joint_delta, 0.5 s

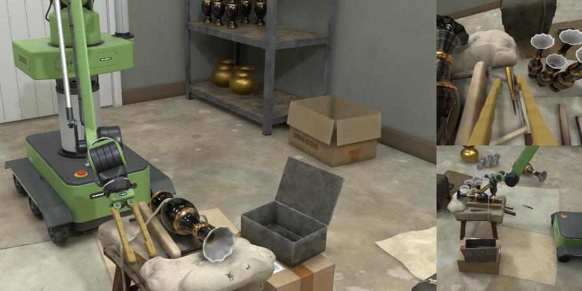R joints 15 80 155 14 46 -20, 974 -205 338, 72 -1 -70, -2 -100 0, 34. Torso joints 21. Camera 1983 -653 1026, -78 51 -36, 55 84 1

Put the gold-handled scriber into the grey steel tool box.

R501502499505501495466
